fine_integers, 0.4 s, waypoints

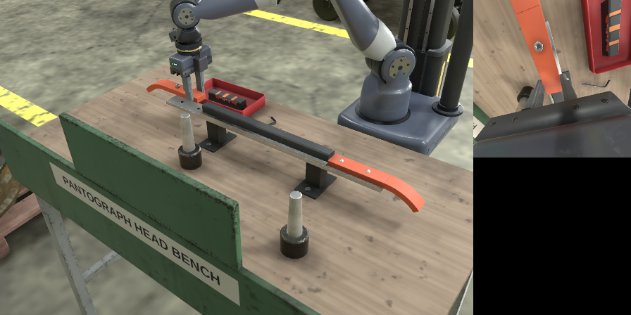R 507 -348 131, 0 1 -100, -100 -1 0, 33. Base. Camera 1292 498 744, -60 -54 -59, -64 76 -5
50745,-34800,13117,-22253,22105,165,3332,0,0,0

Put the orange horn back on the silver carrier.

50749,-34778,12639,-22313,22183,54,19,2,24,4
